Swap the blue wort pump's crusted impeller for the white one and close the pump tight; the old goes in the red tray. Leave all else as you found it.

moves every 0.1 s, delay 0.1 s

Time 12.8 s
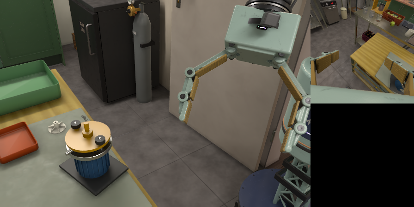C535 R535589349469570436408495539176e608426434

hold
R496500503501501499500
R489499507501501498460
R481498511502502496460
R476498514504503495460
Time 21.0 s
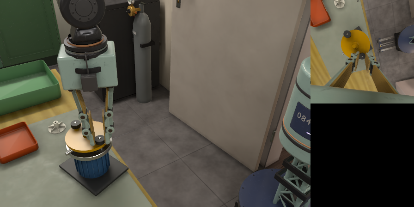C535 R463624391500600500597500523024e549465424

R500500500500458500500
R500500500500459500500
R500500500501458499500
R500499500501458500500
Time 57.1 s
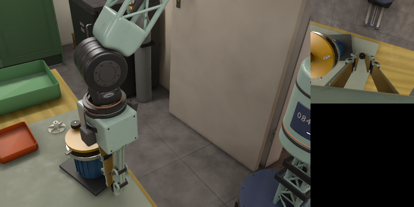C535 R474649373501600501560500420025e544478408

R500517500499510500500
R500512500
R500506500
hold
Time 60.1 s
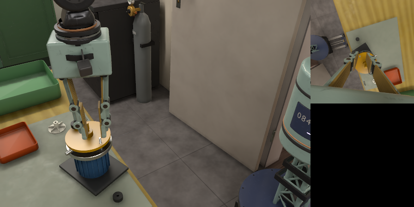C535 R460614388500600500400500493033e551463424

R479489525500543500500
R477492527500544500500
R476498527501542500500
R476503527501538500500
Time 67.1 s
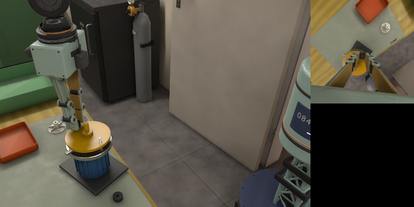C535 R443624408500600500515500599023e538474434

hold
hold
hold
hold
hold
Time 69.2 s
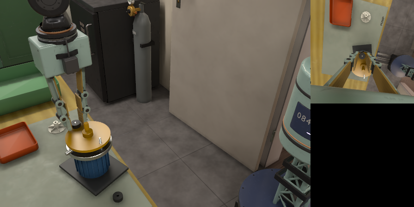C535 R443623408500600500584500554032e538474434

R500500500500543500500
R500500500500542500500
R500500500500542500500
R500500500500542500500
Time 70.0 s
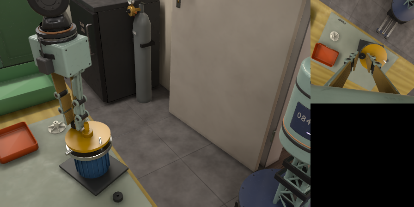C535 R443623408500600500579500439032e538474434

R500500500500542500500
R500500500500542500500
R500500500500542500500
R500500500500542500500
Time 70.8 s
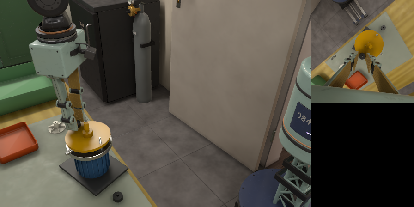C535 R443623408500600500469500405032e538474434

R500500500500543500500
R500500500500543500500
R500500500500542500500
R500500500500542500500
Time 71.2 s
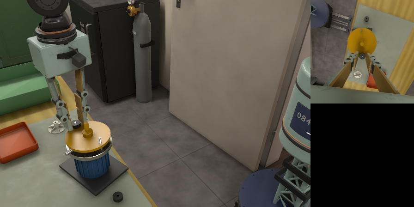C535 R443623408500600500420500440032e538474434

R500500500500542500500
R500500500500543500500
R500500500500541500484
R500500500500528500500
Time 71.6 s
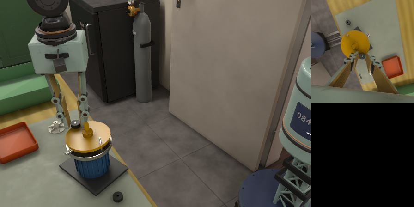C535 R443623408500600500400500497032e538474434

hold
R500500500500500500500
R500500500500494500500
R500500500500482500500
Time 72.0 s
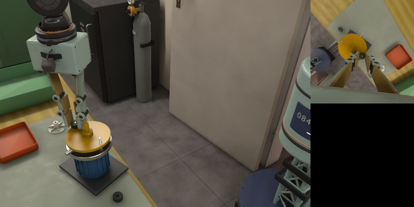C535 R443623408500600500402500522025e538474434

R500500500500468500500
R500500500500460500500
R500500500500458500500
R500500500500458500500
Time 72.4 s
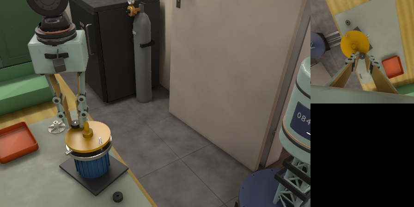C535 R443623408500600500402500483025e538474434

R500500500500458500500
R500500500500458500500
R500500500500458500500
R500500500500458500500
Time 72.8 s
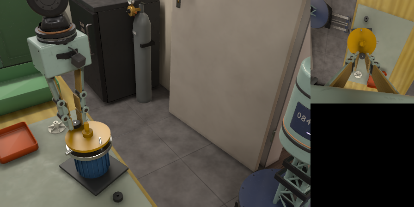C535 R443623408500600500429500429025e538474434

R500500500500458500500
R500500500500458500500
R500500500500458500500
R500500500500458500500
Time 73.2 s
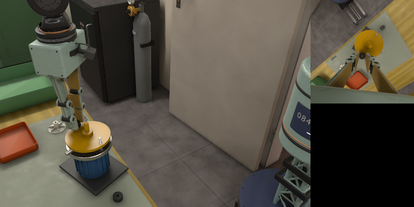C535 R443623408500600500482500402025e538474434

R500500500500458500500
R500500500500458500500
R500500500500458500500
R500500500500458500500
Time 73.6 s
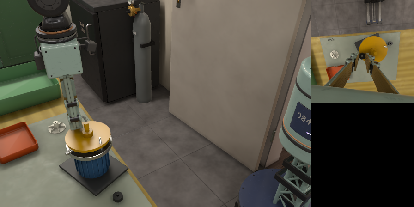C535 R443623408500600500542500409025e538474434

R500500500500458500500
R500500500500458500500
R500500500500458500500
R500500500500458499500
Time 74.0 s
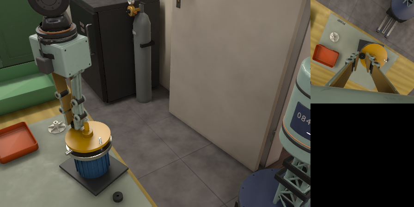C535 R443623408500600500586500450025e538473434

R500500500500458499500
R500500500500458500500
R500500500500458500500
R500499500500458499500
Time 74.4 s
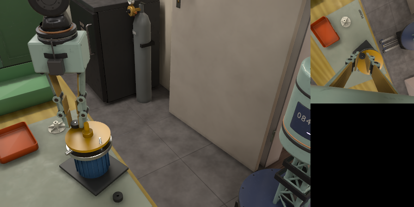C535 R443623408500600500600500508025e538473434

R500499500500458499500
R500499500500458500500
R500499500500458499500
R500499500501458499500
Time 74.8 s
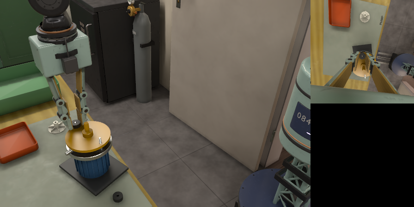C535 R443623408500600500577501564025e538473434

R500499500501458500500
R500499500501458500500
R500499500501458500500
R500499500501466500500
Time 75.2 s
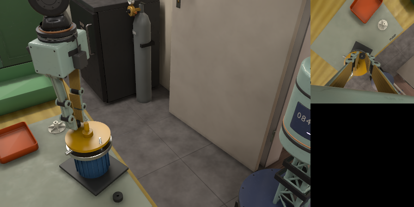C535 R443623408500600500527500596025e538473434

R500499500501482500500
hold
hold
R500499500501500500510
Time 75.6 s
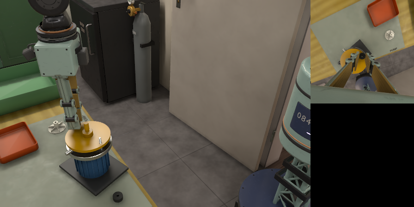C535 R443623408500600500496500600025e538473434

R500499500501500500507
hold
hold
R500501500500502500500
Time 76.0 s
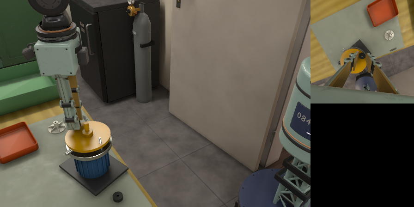C535 R443623408500600500496500600032e538473434

R500501500500515500500
R500500500500531500500
R500500500500541500500
R500500500500543500500
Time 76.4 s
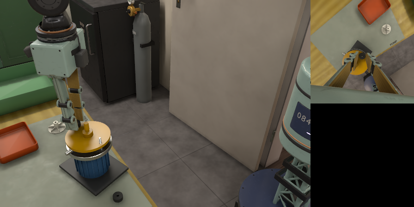C535 R443623408500600500524500597032e538473434

R500500500500543500500
R500500500500542500500
R500500500500542500500
R500501500500542500500
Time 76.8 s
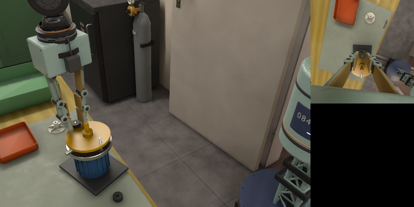C535 R443623408500600500576500565032e538473434

R500500500500543500500
R500500500500543500500
R500500500500543500500
R500500500500542500500
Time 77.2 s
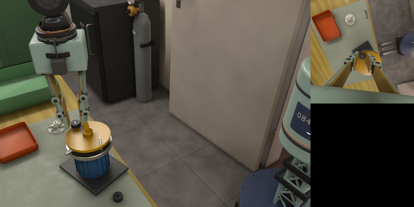C535 R443623408500600500600500509032e538474434

R500500500500542500500
R500500500500542500500
R500500500500543500500
R500500500500543500500
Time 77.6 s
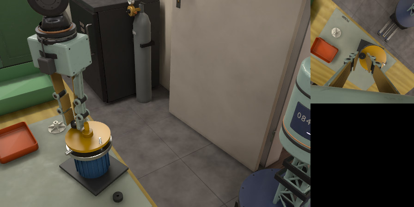C535 R443623408500600500586500450032e538474434

R500500500500542500500
R500500500500542500500
R500500500500542500500
R500500500500543500500
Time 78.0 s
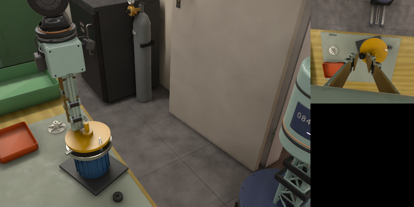C535 R443623408500600500541500409032e538474434

R500500500500542500500
R500501500500542500500
R500500500500543500500
R500500500500543500500
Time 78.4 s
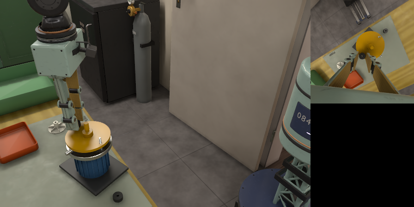C535 R443623408500600500482500402032e538474434

R500500500500542500500
R500500500500542500500
R500500500500543500500
R500500500500543500500
